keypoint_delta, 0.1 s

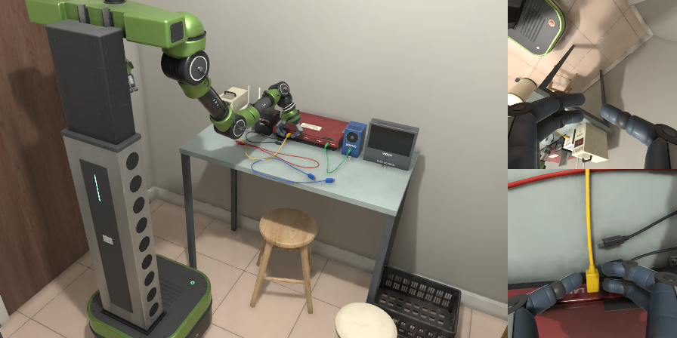R 186 970 1831, -4 99 10, -92 -8 39, 23, tips 0 -21 129, 12 20 130, -12 19 130. L -549 803 1959, 30 95 6, -20 0 98, 18, tips 0 18 129, 12 -17 130, -12 -17 130. Base. Camera 1003, 1 53 85, 100 -2 0

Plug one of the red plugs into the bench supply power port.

R490472494503500501493499500t500500500i500500500m500500500 L500500500t500500500i500500500m500500500 B500500500
